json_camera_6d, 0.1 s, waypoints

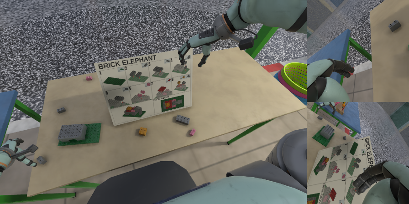R 130 -134 446, -3 56 83, -97 -21 11, 44, tips 12 11 104, 18 67 105, 3 67 105. L -464 189 483, -4 56 83, 76 55 -34, 81, tips 13 20 98, 18 -99 98, 4 -99 100. Base. Camera 605, 3 -56 -83
{"right": {"position": [0.130, -0.134, 0.446], "rotation": [-0.235, 0.804, -0.546, -0.972, -0.209, 0.111], "gripper": 0.044, "thumb": [0.012, 0.011, 0.104], "index": [0.018, 0.067, 0.105], "middle": [0.003, 0.067, 0.105]}, "left": {"position": [-0.464, 0.189, 0.483], "rotation": [0.645, -0.621, 0.446, 0.764, 0.550, -0.338], "gripper": 0.081, "thumb": [0.013, 0.020, 0.098], "index": [0.018, -0.099, 0.098], "middle": [0.004, -0.099, 0.100]}, "base": [0.000, 0.000, 0.000]}

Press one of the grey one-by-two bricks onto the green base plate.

{"right": {"position": [0.130, -0.134, 0.446], "rotation": [-0.235, 0.804, -0.546, -0.972, -0.209, 0.110], "gripper": 0.044, "thumb": [0.012, 0.010, 0.104], "index": [0.018, 0.068, 0.105], "middle": [0.003, 0.067, 0.105]}, "left": {"position": [-0.459, 0.205, 0.490], "rotation": [0.611, -0.644, 0.460, 0.791, 0.523, -0.318], "gripper": 0.081, "thumb": [0.012, 0.020, 0.098], "index": [0.018, -0.099, 0.099], "middle": [0.004, -0.099, 0.100]}, "base": [0.000, 0.000, 0.000]}
